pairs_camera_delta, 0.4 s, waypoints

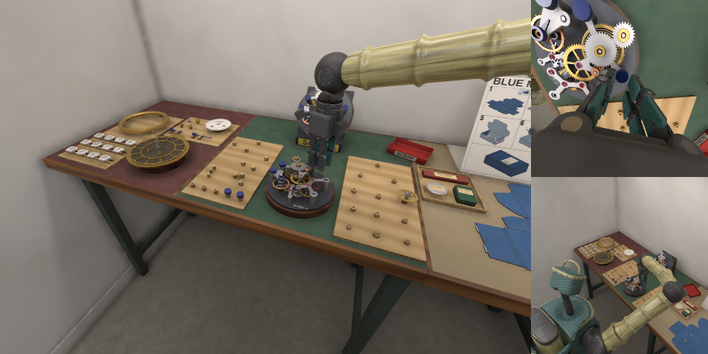R 154 -48 670, 0 80 60, 69 -44 58, 23. Base. Camera 452, 0 -79 -61

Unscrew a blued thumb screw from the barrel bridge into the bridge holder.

position x=-21 y=-4 z=+5 rotation rx=+0.0 ry=+0.2 rz=-0.3 grip=-1 | base forward=+0 left=+0 turn_left=-0.1
